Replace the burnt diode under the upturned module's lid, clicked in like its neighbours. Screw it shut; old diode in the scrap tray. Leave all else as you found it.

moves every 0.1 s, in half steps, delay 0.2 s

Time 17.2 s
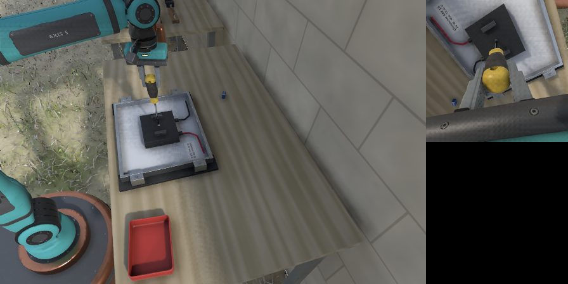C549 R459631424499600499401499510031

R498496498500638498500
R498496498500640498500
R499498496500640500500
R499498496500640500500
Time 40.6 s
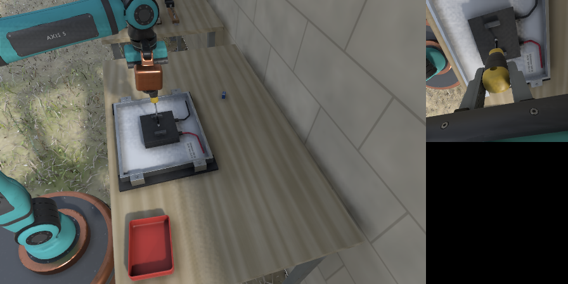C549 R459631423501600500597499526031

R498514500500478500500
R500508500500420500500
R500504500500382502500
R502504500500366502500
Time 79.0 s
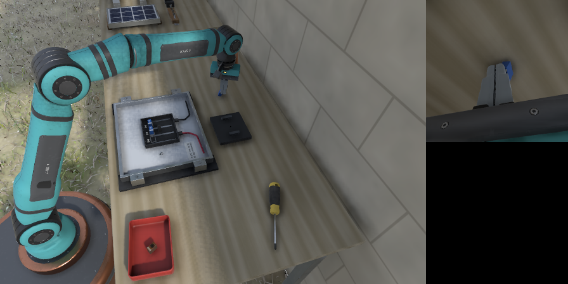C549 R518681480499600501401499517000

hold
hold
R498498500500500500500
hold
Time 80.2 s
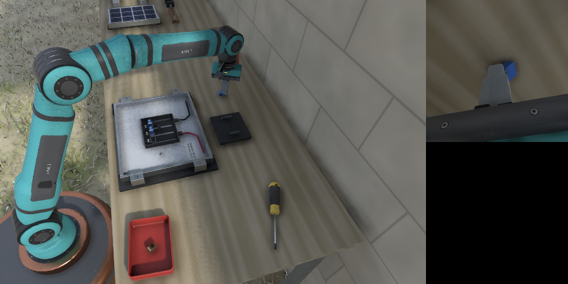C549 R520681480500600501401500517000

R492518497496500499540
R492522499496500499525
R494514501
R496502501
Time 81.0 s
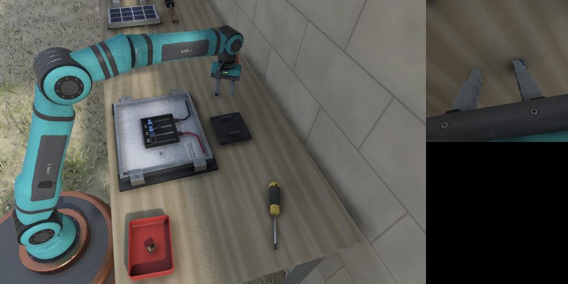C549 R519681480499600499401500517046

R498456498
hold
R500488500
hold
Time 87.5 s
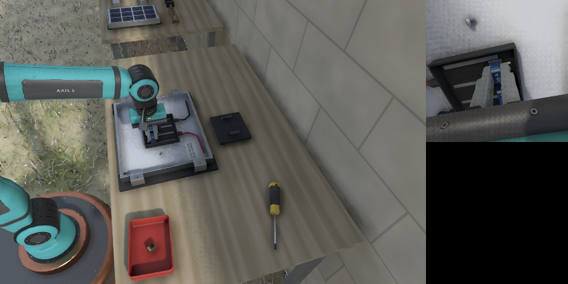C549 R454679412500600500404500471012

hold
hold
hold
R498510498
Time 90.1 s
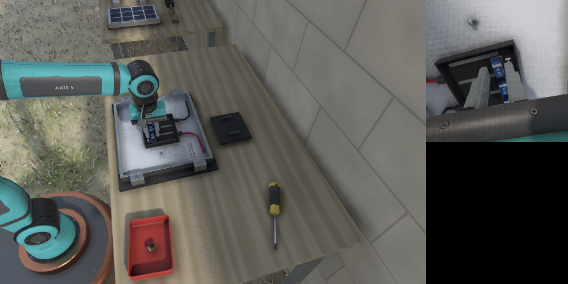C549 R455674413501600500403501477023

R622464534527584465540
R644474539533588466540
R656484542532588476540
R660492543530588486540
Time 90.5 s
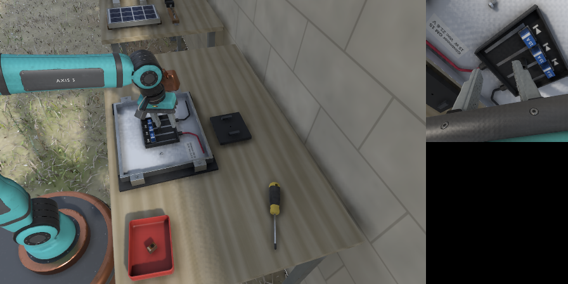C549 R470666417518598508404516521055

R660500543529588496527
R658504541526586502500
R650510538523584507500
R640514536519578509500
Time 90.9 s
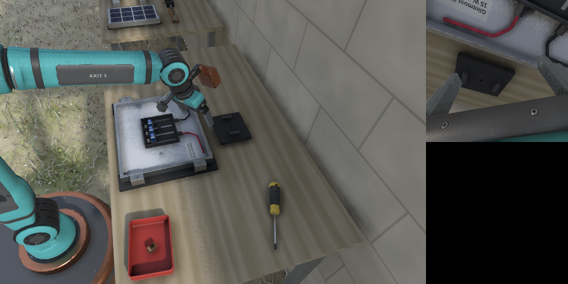C549 R497665424530595512429514569110

R613514528515564508500
R580510519509546505500
R543504510506526501500
hold
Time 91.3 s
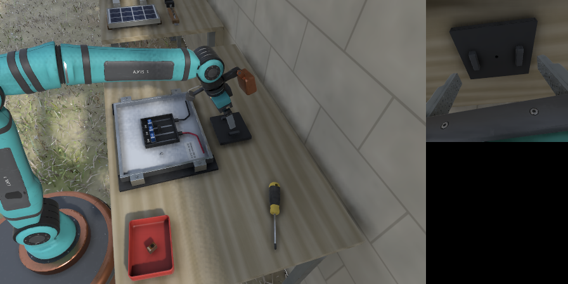C549 R520667430529595510464502593110

hold
hold
hold
hold
hold
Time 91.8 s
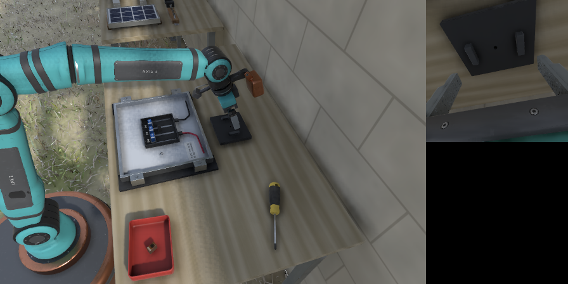C549 R523668431530595509472500596110

R498498502
hold
hold
R498496502
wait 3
R498506500
R498516500
R498532500
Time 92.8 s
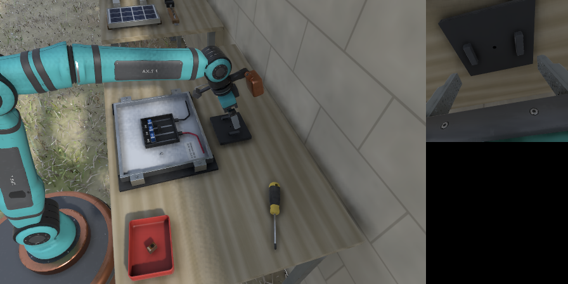C549 R523668431530595509471500596110

R498544500
R498548500
R498544500
R496534499
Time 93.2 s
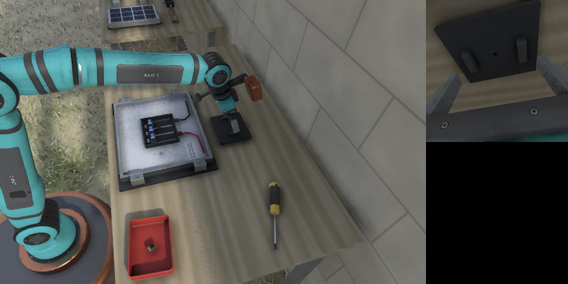C549 R524674431530595509471500596110

R498522500
hold
hold
hold
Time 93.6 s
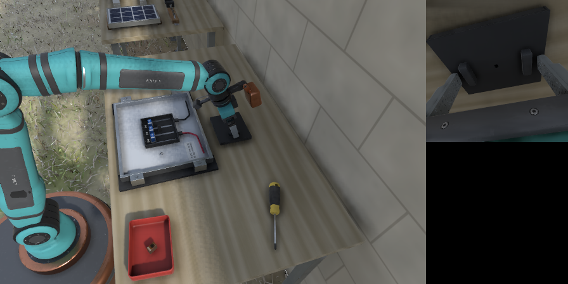C549 R524680431530595509471500596110

R498498500500500500460
R498498500500500500460
R498498502500500500460
R498498502500500500490
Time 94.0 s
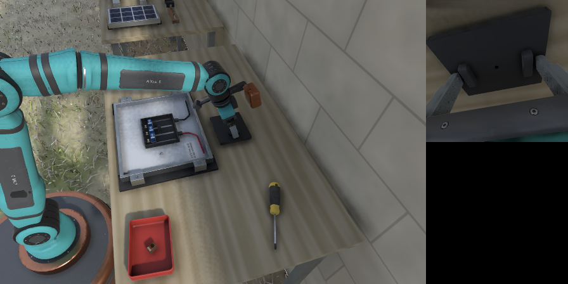C549 R524680431530595509471500596097

R498498502500500500490
R498498500500500500490
R498496500
R498492500
R498488500
R496486499
R496486499
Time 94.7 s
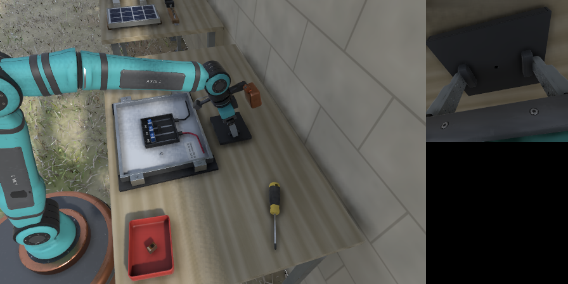C549 R524680431530595509471500596095

hold
hold
hold
R498486500500500500508
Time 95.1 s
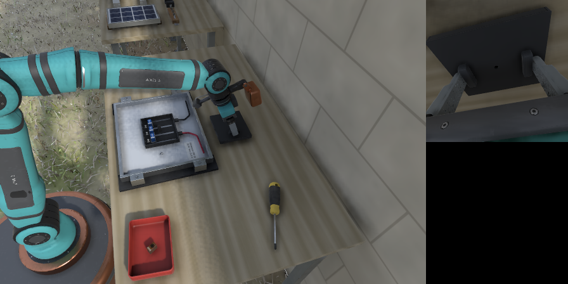C549 R523679431530595509471500596095

R498472500
R498450500
R496432499
R480422497
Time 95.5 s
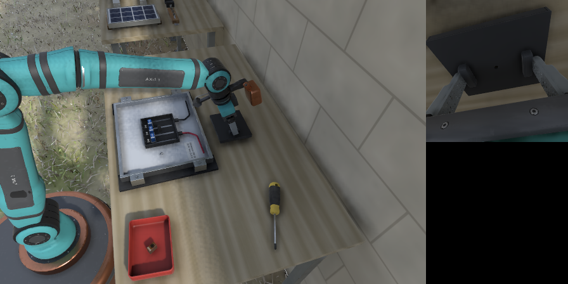C549 R523677431529595509471500596095

R460424496
R422438491
R391456488
R363472484
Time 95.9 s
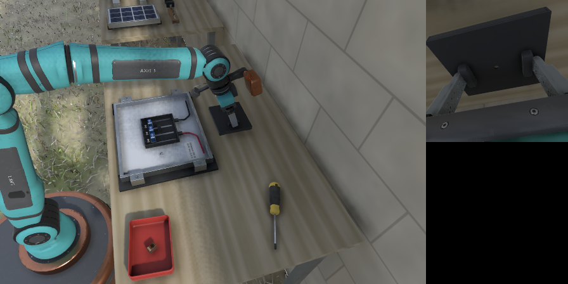C549 R521666431530595509471500596096

R349482483
R343492482
R343498482
R343504482
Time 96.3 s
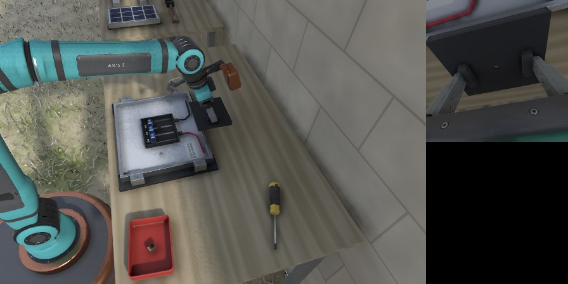C549 R501660429530595509471500596096

R347510482
R363518483
R387526486
R425536489
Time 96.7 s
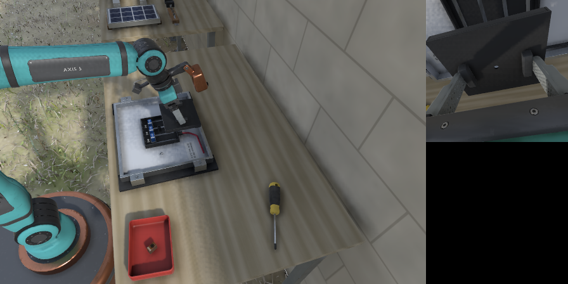C549 R475661426530595509472500596096

R458542494
R482538497
R492528499
hold
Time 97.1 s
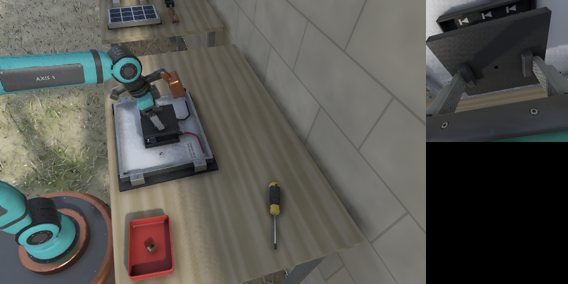C549 R460666424530595509471500596096

R498504498
hold
hold
R498498500
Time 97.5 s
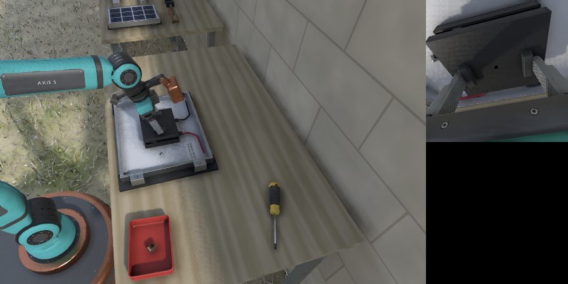C549 R459670424530595509471500596096

R498500500
R498512500
R498522500
R498522500
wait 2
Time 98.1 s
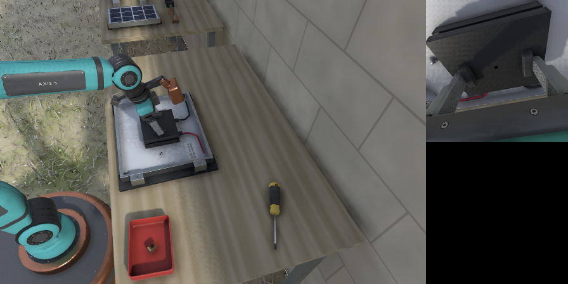C549 R459671424530595509471500596096

hold
R498502500500500502504
R498500500
R500500500
hold
R502500500
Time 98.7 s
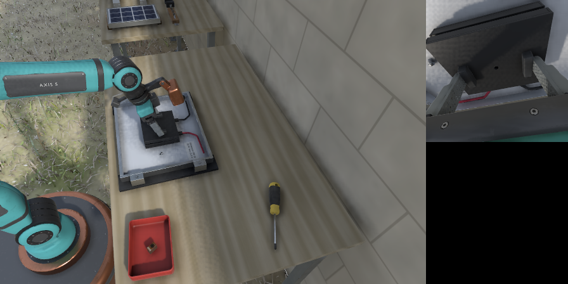C549 R459673424530595509472500596095

R500502498
R500504500
R498508498
R498506500
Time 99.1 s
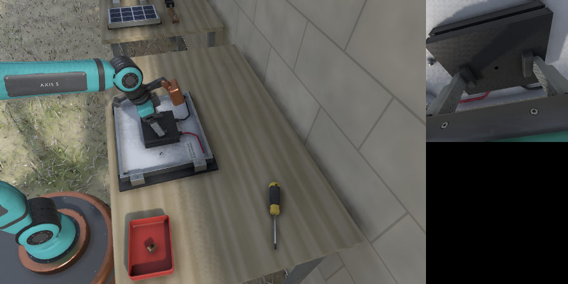C549 R459673424530595509471500596095

R496504499
hold
hold
R498498500500500500500
hold
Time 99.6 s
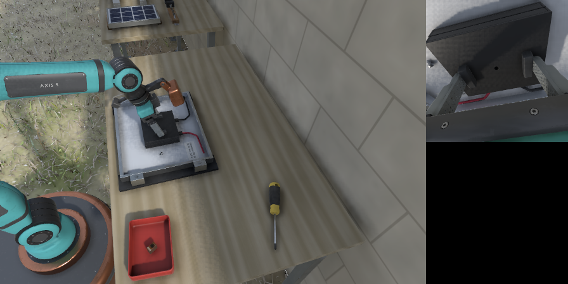C549 R459674424530595509472500596095

hold
hold
R498498498500500500515
R498500498
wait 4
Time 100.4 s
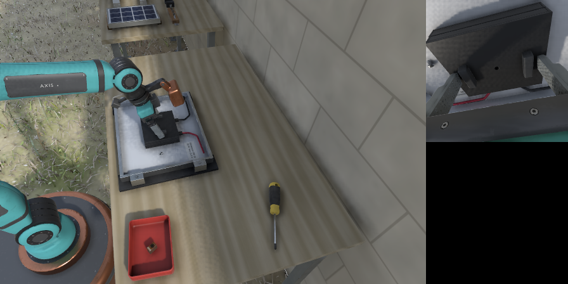C549 R459674424530595509472500596110

R498488500
R498476498
R501456490497500504500
R506444475497500510500
R514450441493500519500
R523468408492500531460
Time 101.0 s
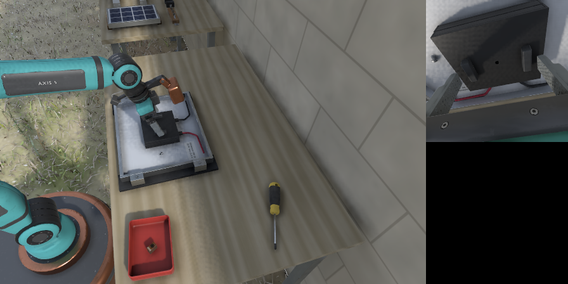C549 R459670423529595508471500596110

R529494385488500539460
R529516383488500541460
R521536406490500531460
R513544437493500521460
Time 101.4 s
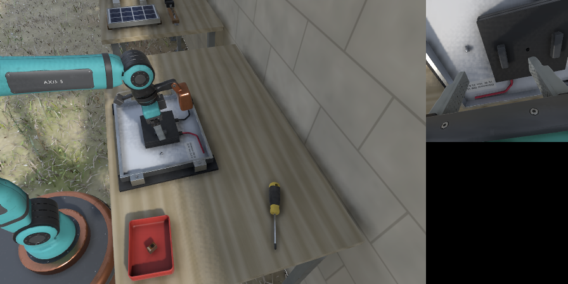C549 R462665411515599504471500596087

R503542468497500510474
R500532486
R499518496
R498508498
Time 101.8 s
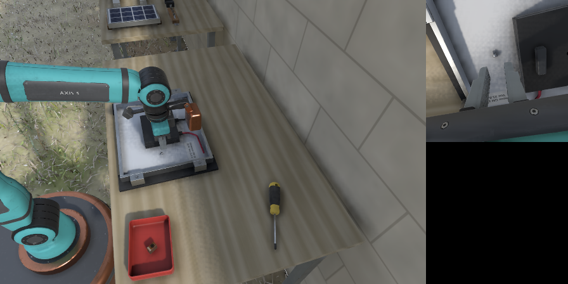C549 R466672398500600500471500596022

hold
hold
hold
R498504502500498500497
R498510502500494500500
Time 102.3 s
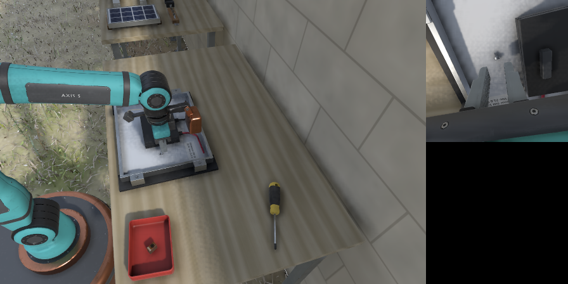C549 R466674398500600500471500596022

R498522502500490500500
R498530502500488500500
R498532502500488500500
R498530502500490500500
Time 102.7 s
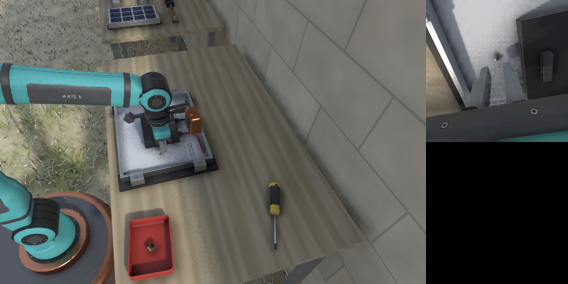C549 R466676398500600500469500595019

R498522500
R498514500
hold
R498502500
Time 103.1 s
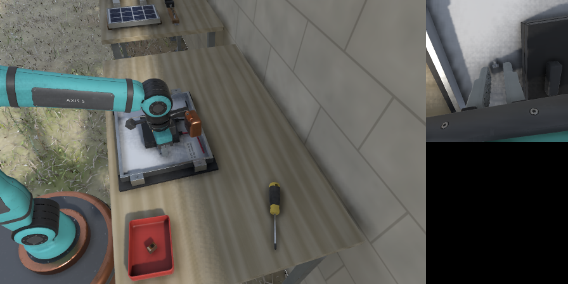C549 R466681398500600500463500593019

hold
R498498500500500500497
hold
R498498500500500500497
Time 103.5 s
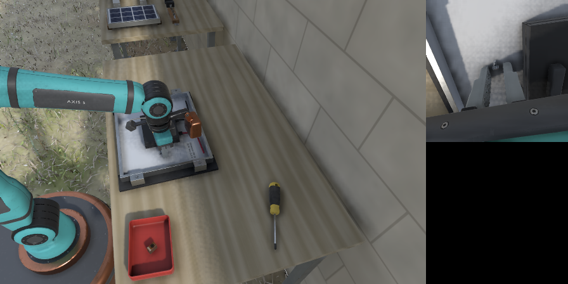C549 R466682398500600500463500593019

hold
R498498500500500500497
hold
R498498500500500500497
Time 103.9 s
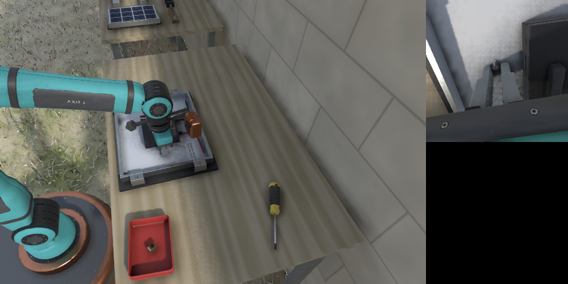C549 R466682398500600500463500593013

hold
hold
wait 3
R498488498
R498476500
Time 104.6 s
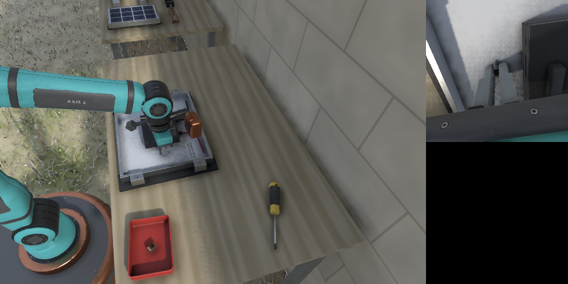C549 R466682398499600500463500593008

R498454500
R500436502500502498500
R499428510503504492500
R495432523505506482500
